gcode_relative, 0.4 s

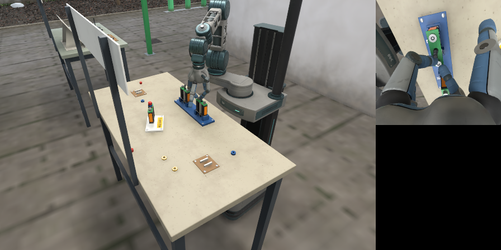R 340 -37 126, 0 0 -100, 47 -88 0, 8, tips 0 -14 156, 105 0 153, 0 13 156, -100 0 155. Base. Camera 1042 829 732, -48 -66 -58, -80 60 -2

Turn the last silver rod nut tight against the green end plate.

G91 G1 X0.0 Y-0.1 Z-0.3 A0.0 B0.0 C3.0 S9.3
M100 (thumb) 0.0 -7.0 3.1
M100 (index) 1.2 0.0 -0.9
M100 (middle) 0.0 12.7 5.9
M100 (ring) -2.0 0.0 -1.5
